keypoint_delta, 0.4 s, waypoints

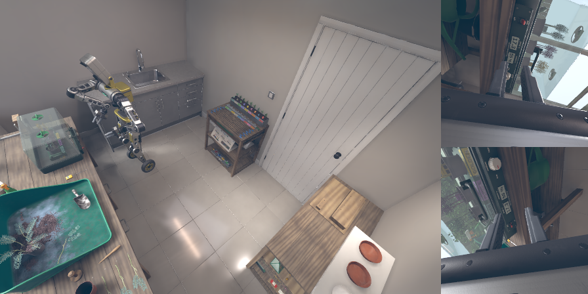R -1141 1332 1462, -53 64 -55, 49 76 42, 35. L -1017 1415 1363, -84 14 -52, -11 -99 -9, 22. Base. Camera 1475, 8 73 68, 99 -11 0

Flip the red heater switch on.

done
